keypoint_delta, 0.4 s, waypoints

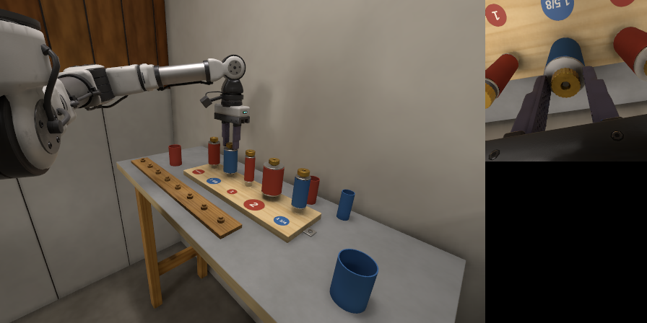R -29 198 683, 0 100 0, -71 0 70, 35. Base. Camera 327, 2 35 94, 100 -4 0

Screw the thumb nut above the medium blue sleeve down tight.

R500500500516500542484500457
